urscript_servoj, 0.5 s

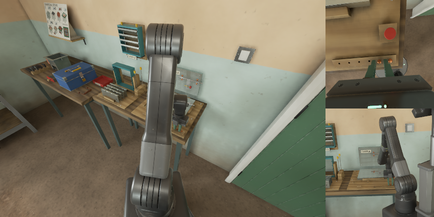R joints 16 43 104 0 33 23, 437 -176 27, 0 0 -100, -63 -78 0, 22. Torso joints 482. Base. Camera -86 -12 698, 73 -10 -68, -13 -99 0
servoj([0.2792, 0.7471, 1.8185, 0.0023, 0.5759, 0.4017])
rq_move(204)
set_torso([0.482])
set_base([0.000, 0.000, 0.0000])

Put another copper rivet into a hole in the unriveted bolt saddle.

servoj([0.2788, 0.7516, 1.8166, 0.0026, 0.5745, 0.4019])
rq_move(255)
